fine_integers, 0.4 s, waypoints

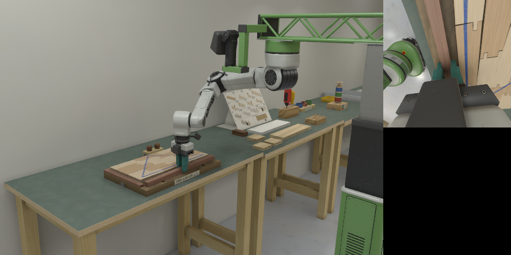R 630 281 49, 0 0 -100, 100 7 0, 20. Base. Camera -535 1408 677, 68 -69 -26, -71 -70 1
62986,28130,4858,-21407,-22937,3,2028,0,0,0

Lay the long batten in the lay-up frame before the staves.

63215,28186,4667,-21814,-22551,8,0,-7,1,1
